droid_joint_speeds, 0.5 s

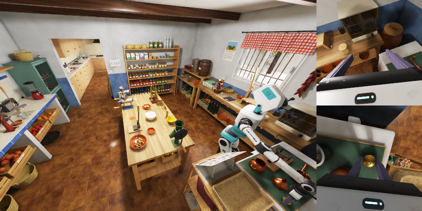R joints 98 48 -118 53 -73 71 -164, 583 -482 39, 8 -2 -100, -26 -97 0, 48. L joints 7 147 55 126 -52 108 -64, 267 293 429, 35 61 -71, 86 -50 0, 128. Torso joints 370. Base. Camera 174 -1532 1172, -67 50 -55, 59 81 1

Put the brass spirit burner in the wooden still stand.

[0.13, 0.03, 0.02, 0.05, -0.03, 0.13, 0.02, 0.70, 0.00, 0.00, 0.00, 0.00, 0.00, 0.00, 0.00, 0.00, 0.000, 0.000, 0.000, 0.000]
